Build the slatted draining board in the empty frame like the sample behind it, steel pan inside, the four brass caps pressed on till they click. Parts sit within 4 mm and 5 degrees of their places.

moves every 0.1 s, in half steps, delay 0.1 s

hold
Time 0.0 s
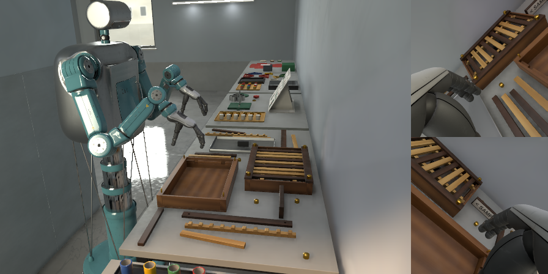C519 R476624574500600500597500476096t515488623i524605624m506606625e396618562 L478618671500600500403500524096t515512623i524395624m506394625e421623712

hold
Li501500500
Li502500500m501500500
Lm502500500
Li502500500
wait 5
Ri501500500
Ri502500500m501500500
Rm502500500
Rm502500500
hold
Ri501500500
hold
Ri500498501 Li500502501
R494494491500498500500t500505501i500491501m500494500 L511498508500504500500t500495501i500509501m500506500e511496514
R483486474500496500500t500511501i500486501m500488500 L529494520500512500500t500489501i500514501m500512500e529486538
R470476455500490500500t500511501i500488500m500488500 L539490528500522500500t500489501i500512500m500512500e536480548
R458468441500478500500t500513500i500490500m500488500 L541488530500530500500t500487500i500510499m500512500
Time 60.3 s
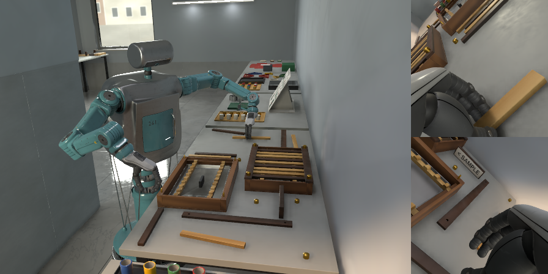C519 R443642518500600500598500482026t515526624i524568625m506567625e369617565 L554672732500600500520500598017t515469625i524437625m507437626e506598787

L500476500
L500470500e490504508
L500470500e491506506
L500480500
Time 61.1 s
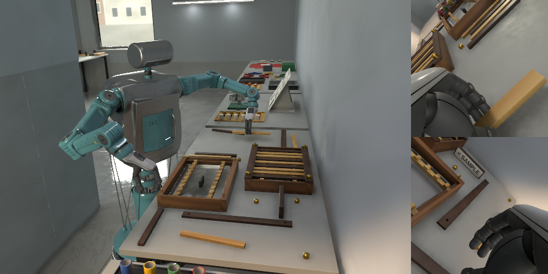C519 R443642518500600500598500482026t515526624i524568625m506567625e369617565 L554665732500600500520500598017t515469625i524437625m507437626e504598789

L482488458
L470482435
L465476420
L460474411
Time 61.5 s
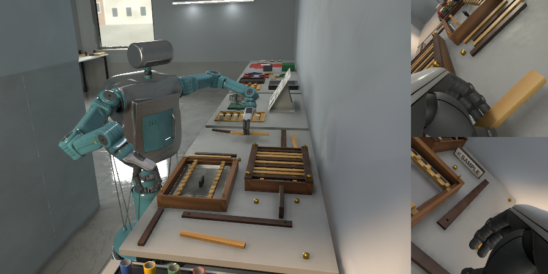C519 R443642518500600500598500482026t515526624i524568625m506567625e369617565 L548661717500600501520499598017t515469625i524437625m507437626e506597788

L457472408
L455472406
L455472406t500486496
L457474406
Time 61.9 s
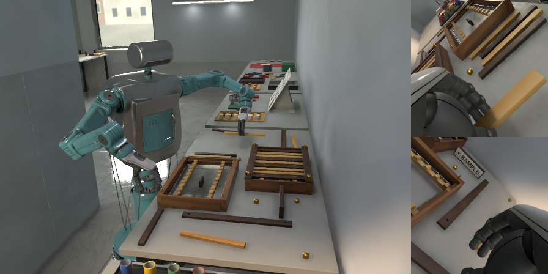C519 R443642518500600500598500482026t515526624i524568625m506567625e369617565 L538655697500600501520499598017t515469625i524437625m507437626e513596783

L457476404
L455480404
L455484404
L455490404e555486427
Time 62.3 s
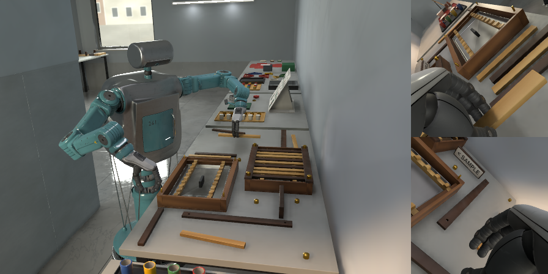C519 R443642518500600500598500482026t515526624i524568625m506567625e369617565 L530652679500600501521499598017t515469625i524437625m507437626e524595771

L456492402e552484418
L458494402
L454498403
L455500404
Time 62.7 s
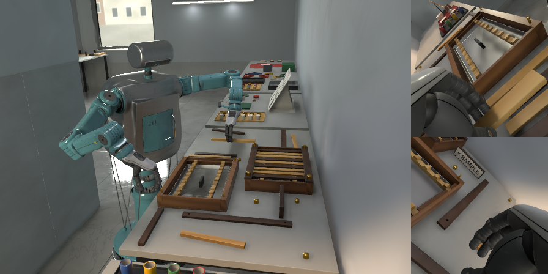C519 R443642518500600500598500482026t515526624i524568625m506567625e369617565 L521650657500600501521499598017t515469625i524437625m507437626e535593751

L455502404
L455504404e518492387
L455504404
L456504402
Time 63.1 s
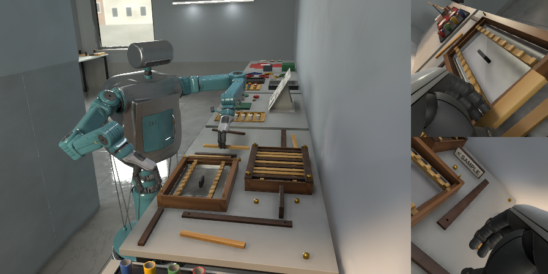C519 R443642518500600500598500482026t515526624i524568625m506567625e369617565 L511651636500600501520499598017t515469625i524437625m507437626e539591727

L456506402
L456506402
L455506404e477502398
L455506404e470500403
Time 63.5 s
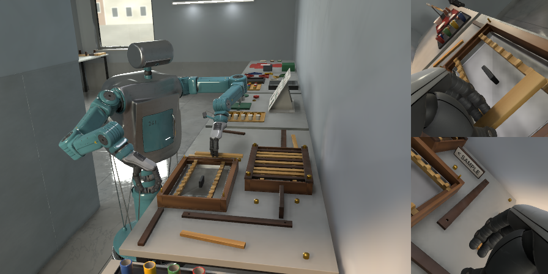C519 R443642518500600500598500482026t515526624i524568625m506567625e369617565 L501653615499600501520499598017t515469625i524437625m507437626e536593704

L457506404e462506403
L457508404e454512403
L458508402e446512408
L458508402
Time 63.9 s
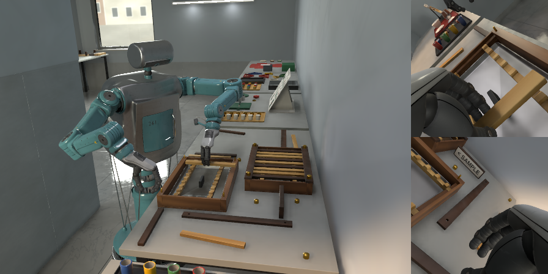C519 R443642518500600500598500482026t515526624i524568625m506567625e369617565 L491654591500600501520499598017t515469625i524437625m507437626e526594683

L457508404
L461508409
L463508416e423532434
L472510433e432530450
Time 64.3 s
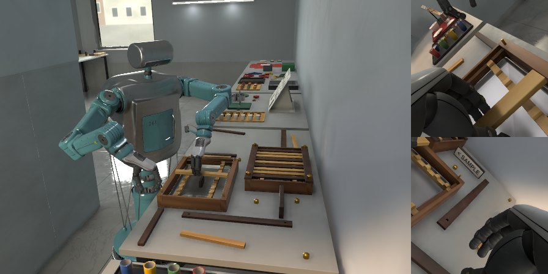C519 R443642518500600500598500482026t515526624i524568625m506567625e369617565 L482656572499600501520499598017t515469625i524437625m507437626e510600666

L482512456
R500500500 L494508478
hold
L502500498
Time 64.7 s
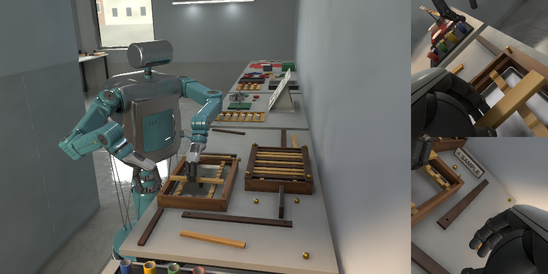C519 R443642518500600500598500482026t515526624i524568625m506567625e369617565 L480658568500600501520499598017t515469625i524437625m507437626e503602661

hold
L500500500
L500500500498500498500
L502498500499502496500
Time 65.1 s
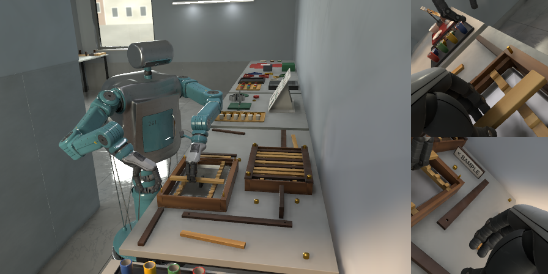C519 R443642518500600500598500482026t515526624i524568625m506567625e369617565 L480658568500600500520500598017t515469625i524437625m507437626e503602661

L504498501501502494500
L504506503502502492500
L502514502500500492500
L500516502498500491500e502514502
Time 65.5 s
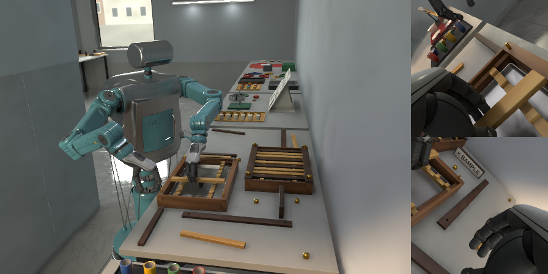C519 R443642518500600500598500482026t515526624i524568625m506567625e369617565 L481659568506600500521499598017t515469625i524437625m507437626e503602661

L500514502498500491500e500516502
L496508501e498510500
L494504501
L496506501501500504500
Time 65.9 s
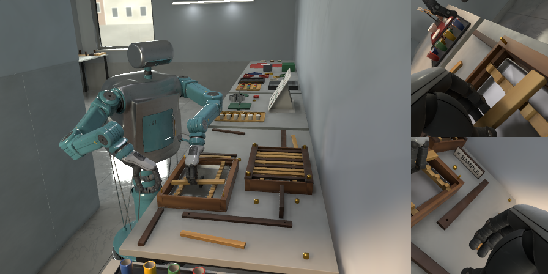C519 R443642518500600500598500482026t515526624i524568625m506567625e369617565 L480661569509600499521499598017t515469625i524437625m507437626e503604661

L502508500502500509500
L502510498502500509500
L502508498501500506500
hold
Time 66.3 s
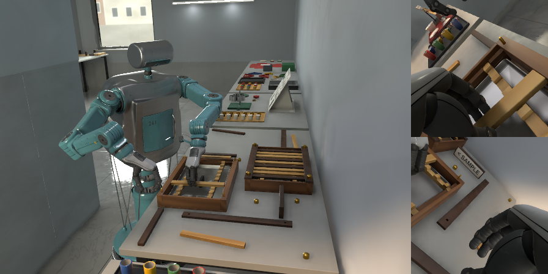C519 R443642518500600500598500482026t515526624i524568625m506567625e369617565 L480663569503600501521499598017t515469625i524437625m507437626e502606661

L502502500500500502500
hold
hold
Rt500498500i500502500m500503500 Lt500490497i499505498m499506497
Lt500497499i500502499m500502499
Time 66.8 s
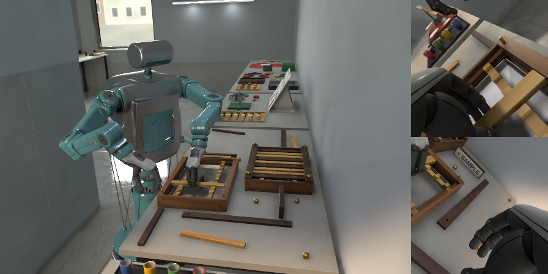C519 R443642518500600500598500482027t515526624i524568625m506567625e369617565 L481663569503600500521499598017t515469625i524437625m507437626e503607661

Lt500501500i500499500m500499500
Lt500501500i500498500m500498500
Lt500501500i500497500m500498500
Lt500502500i500497500m500498500
